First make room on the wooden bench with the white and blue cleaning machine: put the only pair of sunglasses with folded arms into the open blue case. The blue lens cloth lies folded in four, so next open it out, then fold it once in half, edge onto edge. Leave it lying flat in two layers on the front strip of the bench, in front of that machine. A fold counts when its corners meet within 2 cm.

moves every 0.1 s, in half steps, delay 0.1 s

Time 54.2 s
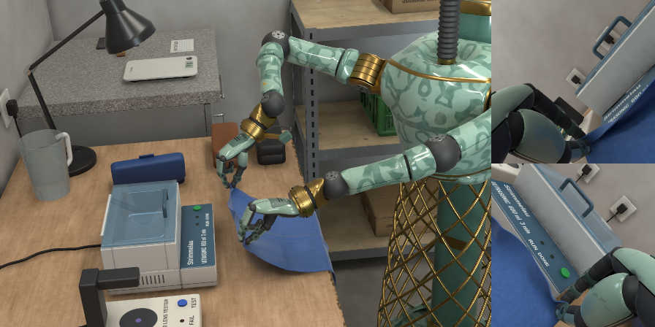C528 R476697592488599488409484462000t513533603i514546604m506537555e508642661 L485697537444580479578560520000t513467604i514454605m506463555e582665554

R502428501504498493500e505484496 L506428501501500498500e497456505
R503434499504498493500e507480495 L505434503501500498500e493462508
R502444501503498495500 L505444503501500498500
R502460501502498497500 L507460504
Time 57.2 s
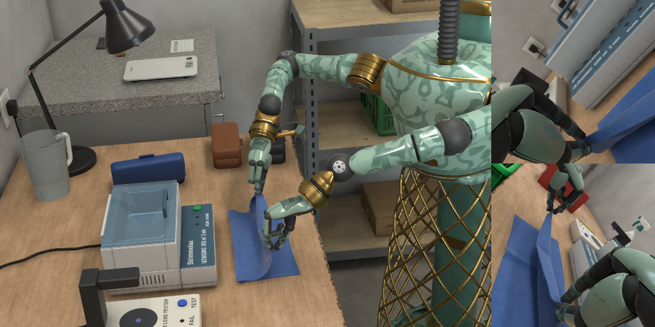C528 R492705594491596472471471409000t513533603i514546604m506537555e515662679 L499705538480597486595523520000t513467604i514454605m506463555e585655549

R520520505492482502500 L523520504501502487500
R514512504495488501500 L516512505501500491500t501495498
hold
R506500501 L508500502
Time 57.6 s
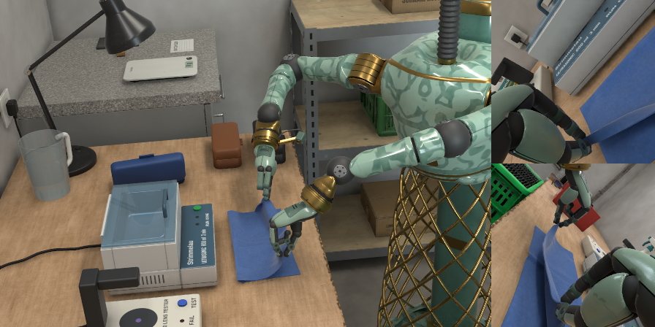C528 R496709594494594466483466408000t513533603i514546604m506537555e517666682 L503709539489599487597514520000t513467604i514454605m506463555e585656549

hold
hold
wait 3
R507498500
hold
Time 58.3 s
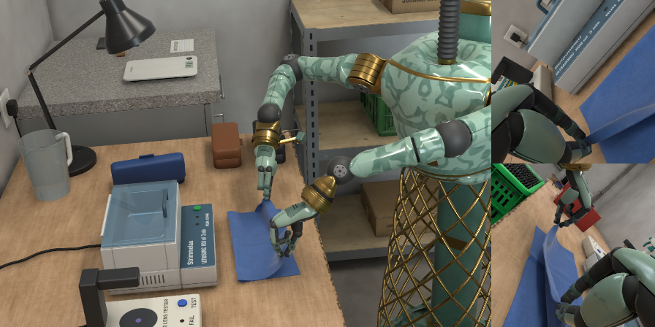C528 R496709594494594467483466408000t513533603i514546604m506537555e517666682 L503709539489599487597513520000t513467604i514454605m506463555e585656549

hold
hold
R508504502497496501500 L508504502501502498500
R512510503497492501500 L512510503501502494500
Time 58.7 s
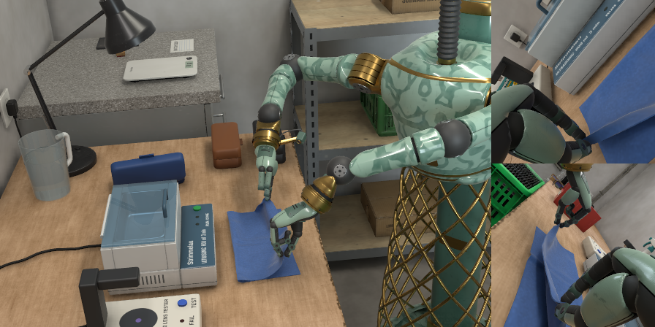C528 R496709594494594467483466408000t513533603i514546604m506537555e517666682 L503709539489599487597513520000t513467604i514454605m506463555e585656549

R518516506496488500500 L517518503502502489500
R519520507493486500500 L519522504503502488500
R519520507495486501500 L519520504503500488500
R518516506495488501500 L519518504503500490500
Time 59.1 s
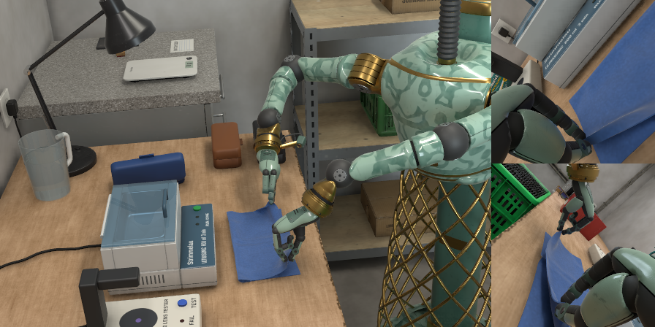C528 R498713595497593462490462408000t513533603i514546604m506537555e518667682 L505713539496599489598506519000t513467604i514454605m506463555e585658550

R516512505496490500500e501508498 L517516503504500493500
R516510505497492501500 L515514502
R511508504 L512512503501500498500
R508504502 L509508501
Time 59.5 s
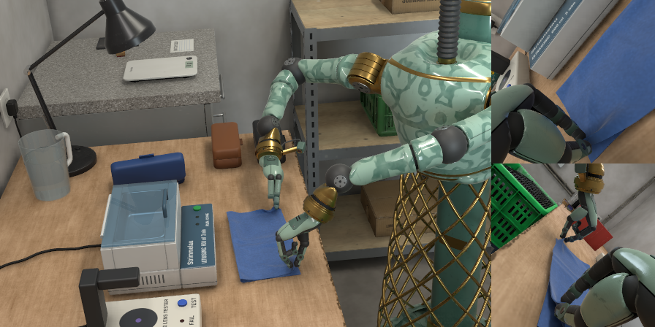C528 R501716596499591459498459409000t513533603i514546604m506537555e519669683 L508717539501600491598500519000t513467604i514454605m506463555e584660550

hold
R505498503
hold
hold
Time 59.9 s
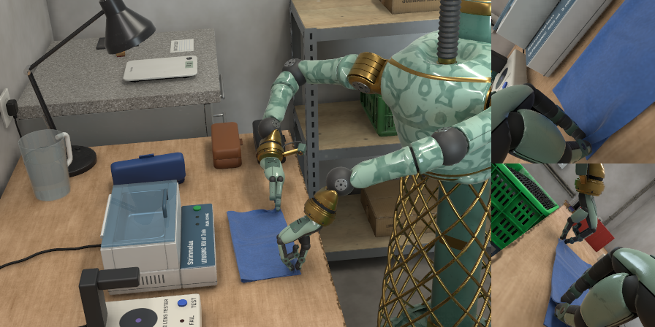C528 R501717596499591459498459409000t513533603i514546604m506537555e519669683 L508718539502600491598500519000t513467604i514454605m506463555e584661550

hold
hold
hold
R504496505
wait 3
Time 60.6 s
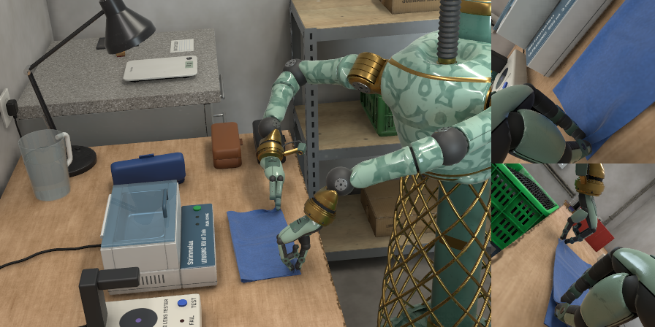C528 R502717596499591459498459409000t513533603i514546604m506537555e520670683 L508718539502600491598500519000t513467604i514454605m506463555e584661550

R503496502t500501500i500499500 Lt500497499i500503499
Rt500494501i500506501m500499502 Lt500505500i500495500m500500502
R505494503t499486501i499514501m500500504 L505498503t500514501i499487501m500500507
R504494505t500484501i499516501m499500507 L505496503t500517501i499484501
R504494505
R504494505m500499503 L508496502
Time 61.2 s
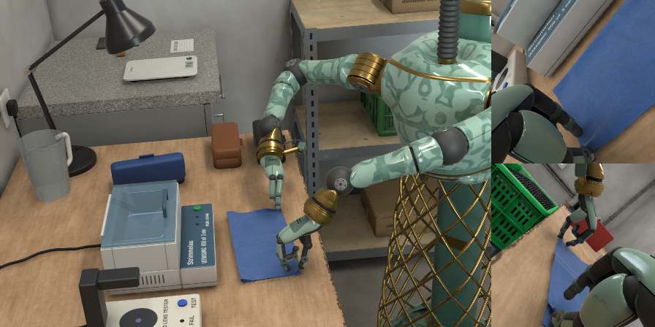C528 R501717596499591459498459409012t513522604i513557605m506537559e520670683 L508718539502600491598500519011t513477605i513444606m506463560e584661550

R504494505t500497500m500500501 Lm499500501
R504494505m500500501 L506496501t500501500
hold
R505496503
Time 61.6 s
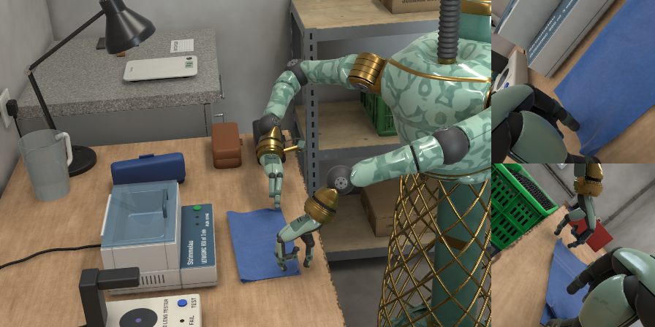C528 R501716597499591459498459409021t513516604i513563605m505537562e521670684 L508717539502600491598500519021t513484605i513438606m505463562e585660550

hold
hold
hold
R504498500509500501500 L505498503501500498500
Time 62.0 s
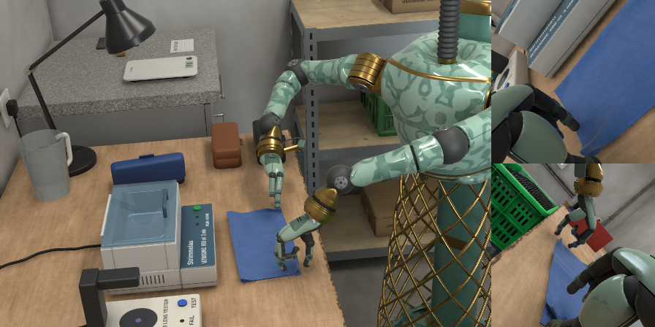C528 R501716597499591459498459409021t513516604i513563605m505537562e521670684 L508717539502600491598500519021t513484605i513438606m505463562e585660550

R504498500521500500500 L505500503
R505498499528498500500 L505500503502500497500
R507498495532498500500 L505500503502500497500
R507498495535500499500 L505500503502500497500
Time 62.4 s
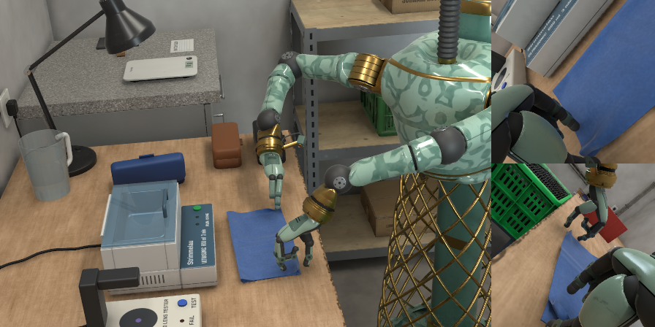C528 R501716597500597475499475403021t513516604i513563605m505537562e517664681 L508717539504600492598497519021t513484605i513438606m505463562e584661551

R506500494535500499500 L505500503503500495500
R505500496530500501500 L507502504
R505502499525500501500 L509502505
R504502500519498499500 L510502503500500500500
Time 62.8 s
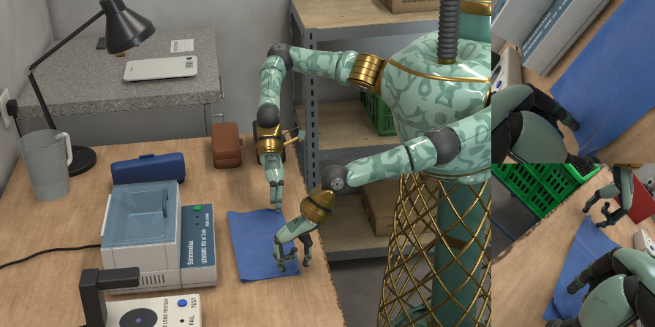C528 R502716597500600498499498400021t513516604i513563605m505537562e510655672 L508718540507600494598494519021t513484605i513438606m505463562e582662554

R504502500514498499500
R504504500512498500500 L509502505
R504502500509498501500
hold
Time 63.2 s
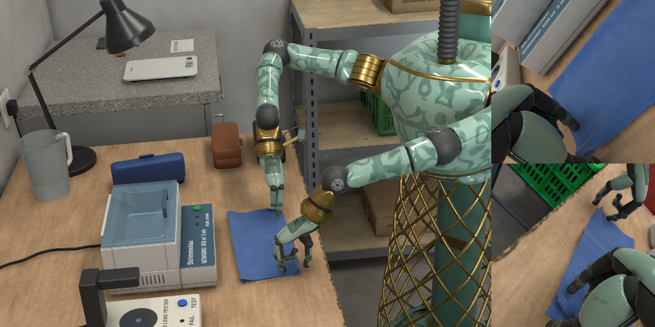C528 R502717597500600510500510400021t513516604i513563605m505537562e508650666 L508718540507600494598494519021t513484605i513438606m505463562e582662554

R503500502
L508500502
Li500500499
hold
hold
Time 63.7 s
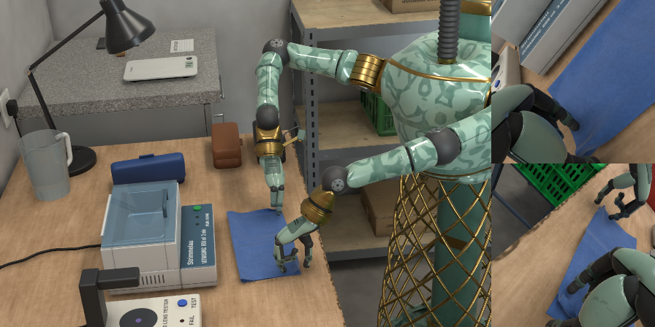C528 R502717597500599510501510401021t513516604i513563605m505537562e508649665 L508718540507600494598494519021t513484605i513438605m505463562e582663554

R504500500
hold
R504500500
Li500500501
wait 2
R503500506
R503500511
